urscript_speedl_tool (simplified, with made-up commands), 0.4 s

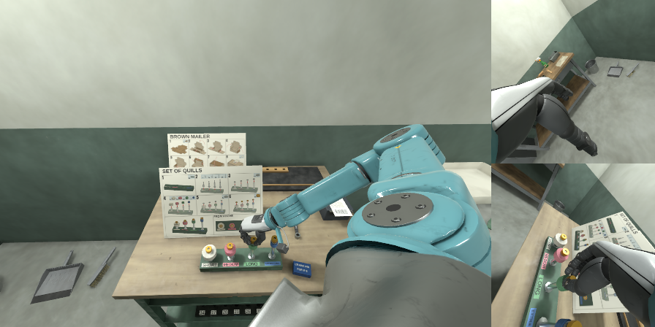R 23 582 345, 1 100 0, -92 1 40, 10, tips 16 35 124, 23 56 124, 6 62 125. L -540 310 -206, -1 100 1, 97 1 -25, 96, tips 15 12 123, 21 -106 124, 4 -106 125. Base. Head -46 36. Camera 1541, 0 59 81, 100 0 0

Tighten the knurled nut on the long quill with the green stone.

right: speedl(in_tool([0.001, 0.001, 0.000, -0.03, 0.00, 1.83]), a=5)
right: rq_move(255)
right: set_thumb([-0.002, -0.006, 0.004])
right: set_index([0.000, 0.000, 0.000])
right: set_middle([0.000, 0.000, 0.000])
left: speedl(in_tool([0.000, 0.000, 0.000, 0.00, 0.00, 0.00]), a=5)
left: rq_move(0)
left: set_thumb([0.000, 0.000, 0.000])
left: set_index([0.000, 0.000, 0.000])
left: set_middle([0.000, 0.000, 0.000])
set_base([0.000, 0.000, 0.000])
set_head([0.00, 0.00])
